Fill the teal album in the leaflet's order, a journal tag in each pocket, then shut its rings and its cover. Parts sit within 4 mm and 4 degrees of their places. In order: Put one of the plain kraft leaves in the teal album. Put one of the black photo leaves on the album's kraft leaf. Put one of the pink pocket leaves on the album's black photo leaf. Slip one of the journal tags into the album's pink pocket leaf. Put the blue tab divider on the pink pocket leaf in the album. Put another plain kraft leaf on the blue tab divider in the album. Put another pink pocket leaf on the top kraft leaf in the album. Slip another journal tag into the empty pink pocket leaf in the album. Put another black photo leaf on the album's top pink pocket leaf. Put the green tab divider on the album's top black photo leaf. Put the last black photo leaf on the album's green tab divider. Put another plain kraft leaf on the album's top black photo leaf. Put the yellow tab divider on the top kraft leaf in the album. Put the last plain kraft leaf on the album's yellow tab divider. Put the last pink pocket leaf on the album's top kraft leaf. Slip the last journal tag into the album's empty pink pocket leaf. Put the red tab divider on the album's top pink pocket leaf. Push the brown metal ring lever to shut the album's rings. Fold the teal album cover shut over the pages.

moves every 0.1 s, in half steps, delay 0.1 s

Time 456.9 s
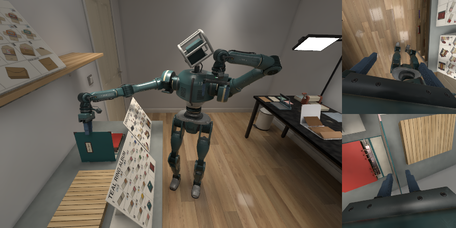C529 R380648440503594465505465406034e424608519 L565587452499600500406499533110e639545463

R498504546
R496502568496500500500
R496502578494500500500
R496504578494500498500
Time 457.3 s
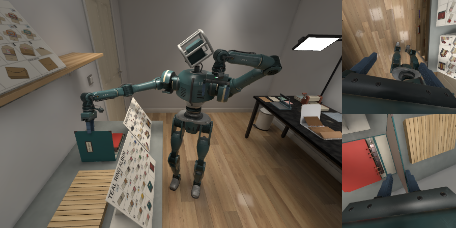C529 R380649451502593463505463407034e420610536 L565587452499600500406499533110e639545463

R496504568492500498500
R496506560492500498500
R496506556492500498500
R498510552492500500500
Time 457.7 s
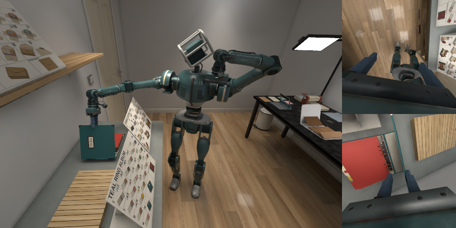C529 R379651465503591458504458409034e419608553 L565587452499600500406499533110e639545463

R498514552490500500500
R498522552490500498500
R496530556490500498500
R498540560490498500500
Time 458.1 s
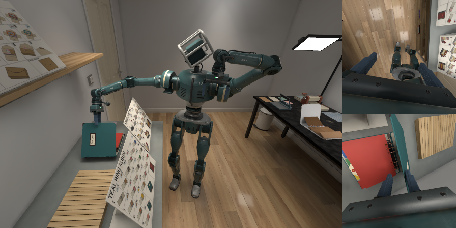C529 R378655477504587451504451413034e420601566 L565587452499600500406499533110e639545463

R498548562490498500500
R498554562490500498500
R498558558490500498500
R498562550490500500500
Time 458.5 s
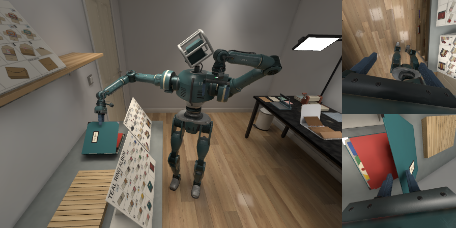C529 R378665490504583445504445417034e423593573 L565587452499600500406499533110e639545463

R498562544490500500500
R498562538490500500500
R498560532490500500500
R498554524492500500500
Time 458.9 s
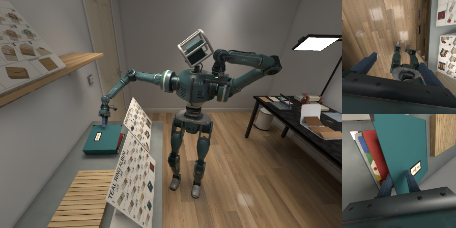C529 R377679499504579439504439421034e423595574 L565587452499600500406499533110e639545463

R500548518494500500500
R500538514496500500500
R502530512496500500500
R500522508496500500500
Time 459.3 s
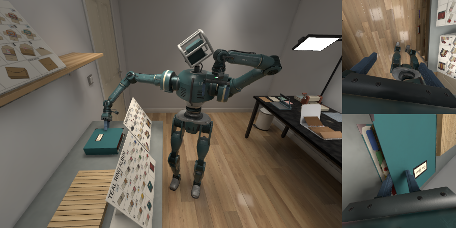C529 R377689503504576436504436424034e422599572 L565587452499600500406499533110e639545463

R500518506
R500510506
R500502512
R500496520
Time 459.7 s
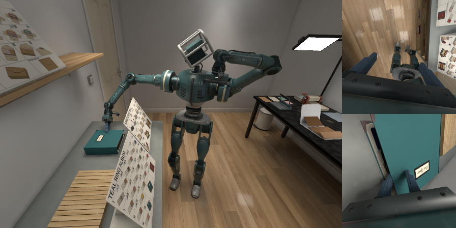C529 R377692505504575435504434425034e422600571 L565587452499600500406499533110e639545463

R500488528
R498468532
R498446536
R498430536
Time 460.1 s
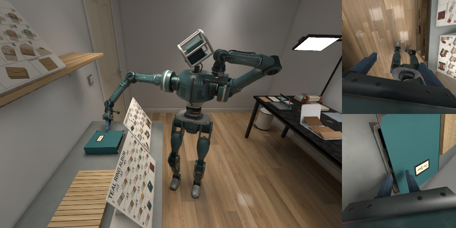C529 R377687511504576435504435425034e423593575 L565587452499600500406500533110e639545463

R500422536
R498428530
R500444522498500498500
R500468512
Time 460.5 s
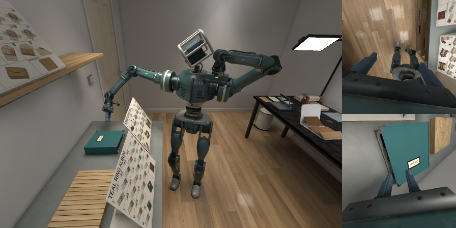C529 R376672518504576435504435424034e427582580 L565587452499600500406499533110e639545463

hold
hold
hold
hold
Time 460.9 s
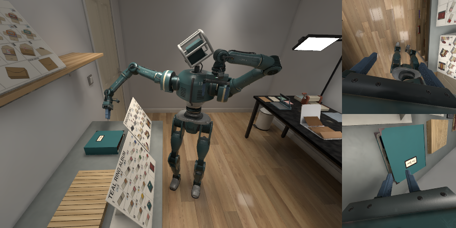C529 R376669519505575434503434425034e427581580 L565587452499600500406500533110e639545463

hold
hold
hold
hold
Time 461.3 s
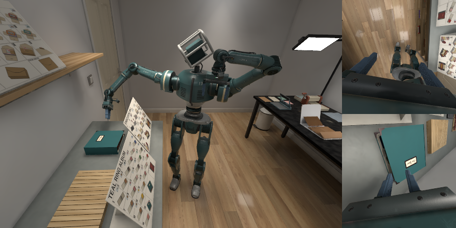C529 R376669519505575434503434425034e427581580 L565587452499600500406499533110e639545463

hold
hold
hold
hold
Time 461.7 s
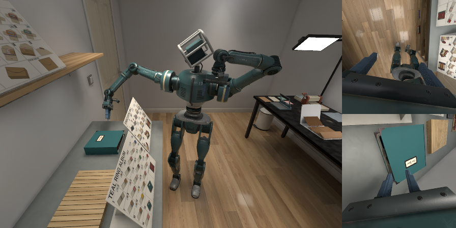C529 R376669519505575434503434425034e427581580 L565587452499600500406499533110e639545463

done
